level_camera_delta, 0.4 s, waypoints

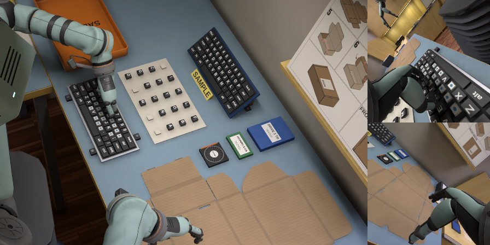R 61 1190 570, 0 100 0, 97 0 26, 81, tips 13 -10 103, 18 89 104, 3 90 105. L -117 1379 1055, 1 100 0, -43 0 90, 10, tips 14 -23 89, 15 -54 91, 5 -37 58. Base. Camera 1393, 6 80 60, 100 -7 0

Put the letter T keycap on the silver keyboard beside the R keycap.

R500500500 L507487504500500500503t500503501i500500500m500500500 B500500500
